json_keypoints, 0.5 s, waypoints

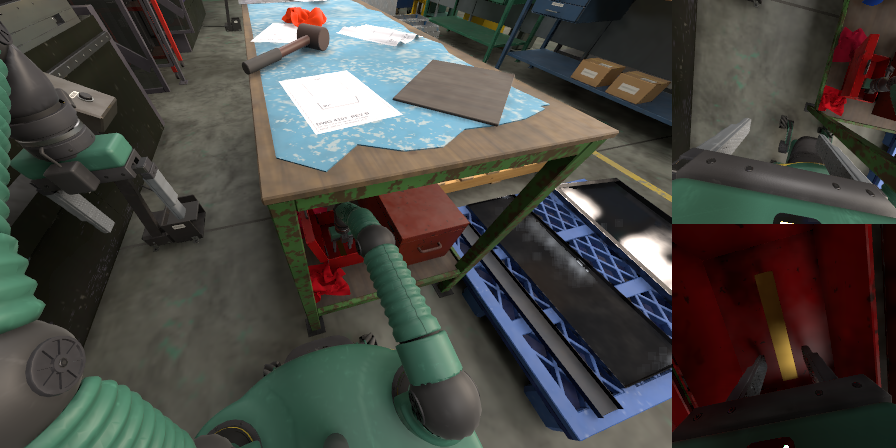R 637 -191 28, -1 0 -100, 0 -100 0, 60. L 445 250 607, 0 0 -100, 0 -100 0, 110. Base. Head -15 52. Camera 106 -19 918, 59 -16 -79, -26 -97 0
{"right": {"points": [638.4, -191.2, 147.6, 637.1, -151.4, 27.6, 637.1, -231.4, 27.7]}, "left": {"points": [445.5, 250.4, 727.4, 445.3, 185.3, 607.5, 445.3, 315.3, 607.4]}, "base": [0.0, 0.0, 0.000], "head": [-0.262, 0.906]}

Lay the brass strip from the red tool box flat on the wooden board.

{"right": {"points": [637.1, -191.2, 129.7, 637.5, -151.5, 9.6, 637.6, -231.5, 9.8]}, "left": {"points": [445.4, 250.2, 727.5, 445.1, 185.3, 607.4, 445.1, 315.3, 607.5]}, "base": [0.2, 0.0, 0.000]}
